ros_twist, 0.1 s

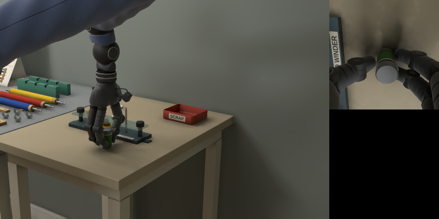R 597 -211 28, -1 0 -100, -99 -15 1, 25, tips 0 -24 176, 15 24 178, -15 21 177. Base. Camera -244 -1187 506, 72 64 -29, 67 -74 2

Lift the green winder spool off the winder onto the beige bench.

twist: {linear: {x: 0.000, y: -0.001, z: 0.067}, angular: {x: 0.00, y: 0.00, z: 0.00}}
gripper: {position: 0.031}
thumb: {thumb_x: 0.000, thumb_y: 0.000, thumb_z: 0.000}
index: {index_x: 0.000, index_y: 0.000, index_z: 0.000}
middle: {middle_x: 0.000, middle_y: 0.000, middle_z: 0.000}
cmd_vel: {linear: {x: 0.000, y: 0.000}, angular: {z: 0.00}}
